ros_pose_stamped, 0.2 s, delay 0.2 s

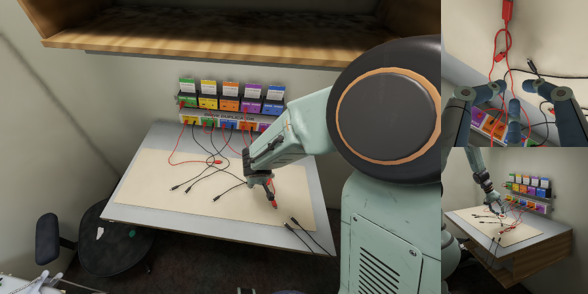R 434 129 937, 40 -15 -90, 4 99 -15, 26, tips 0 -21 147, 19 11 147, -18 10 146. Base. Head 8 50. Camera 46 221 1555, 64 9 -77, 14 -99 0
pose: {position: {x: 0.4339, y: 0.1291, z: 0.9370}, orientation: {x: 0.003, y: 0.975, z: -0.076, w: 0.207}}
gripper: {position: 0.0262}
thumb: {thumb_x: 0.0000, thumb_y: -0.0214, thumb_z: 0.1467}
index: {index_x: 0.0185, index_y: 0.0107, index_z: 0.1468}
middle: {middle_x: -0.0177, middle_y: 0.0103, middle_z: 0.1464}
base: {forward: 0.0000, left: 0.0000, turn_left: 0.000}
head: {pan: 0.141, tilt: 0.871}

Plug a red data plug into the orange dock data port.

pose: {position: {x: 0.4300, y: 0.1195, z: 0.9275}, orientation: {x: -0.125, y: 0.956, z: -0.155, w: 0.215}}
gripper: {position: 0.0264}
thumb: {thumb_x: 0.0000, thumb_y: -0.0216, thumb_z: 0.1468}
index: {index_x: 0.0189, index_y: 0.0108, index_z: 0.1466}
middle: {middle_x: -0.0180, middle_y: 0.0104, middle_z: 0.1465}
